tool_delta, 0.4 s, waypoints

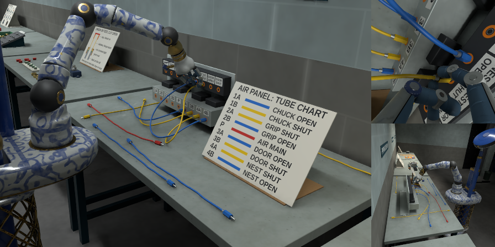R 47 418 1556, 43 85 30, 69 -52 50, 25, tips 0 29 102, 14 8 145, -14 9 146. Base. Camera 609, 1 36 93, 100 -2 0

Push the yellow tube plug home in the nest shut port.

R500500500500500500487t500500500i479490489m521489488 B500500500
